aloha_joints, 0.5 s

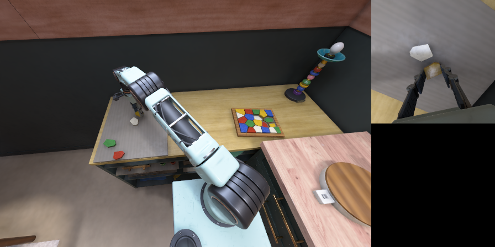R joints -37 71 -8 44 9 65 77, 596 384 876, 0 0 -100, 72 69 0, 48. Torso joints 414. Base. Head -6 54. Camera -8 128 1540, 58 -6 -81, -10 -100 0
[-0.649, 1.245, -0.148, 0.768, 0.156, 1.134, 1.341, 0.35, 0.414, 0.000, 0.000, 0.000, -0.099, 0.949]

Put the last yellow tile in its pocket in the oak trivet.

[-0.563, 0.986, -0.132, 1.229, 0.138, 0.932, 1.139, 0.28, 0.414, 0.000, 0.000, 0.000, -0.101, 0.946]
